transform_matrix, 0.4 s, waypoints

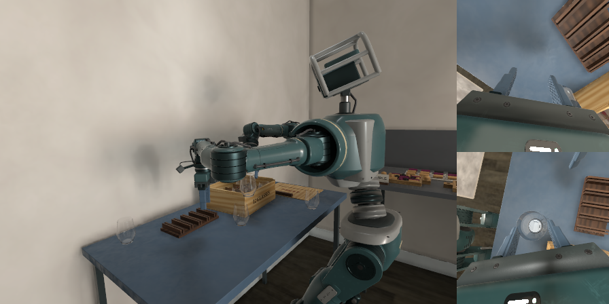R 363 152 1021, -20 44 -87, 91 41 0, 57. L 402 369 958, 0 0 -100, 56 -83 -1, 64. Base. Camera -258 988 1281, 65 -75 -15, -76 -65 -4
right matrix: -0.357 0.913 -0.197 0.363 0.799 0.408 0.442 0.152 0.485 0.000 -0.875 1.021; gripper: 0.057
left matrix: 0.825 0.565 -0.003 0.402 0.565 -0.825 0.004 0.369 0.000 -0.005 -1.000 0.958; gripper: 0.064
base: 0.000 0.000 0.000

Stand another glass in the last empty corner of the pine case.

right matrix: -0.667 0.648 -0.368 0.478 0.568 0.762 0.311 0.054 0.482 -0.001 -0.876 1.010; gripper: 0.051
left matrix: 0.825 0.565 -0.003 0.402 0.565 -0.825 0.005 0.369 0.000 -0.005 -1.000 0.958
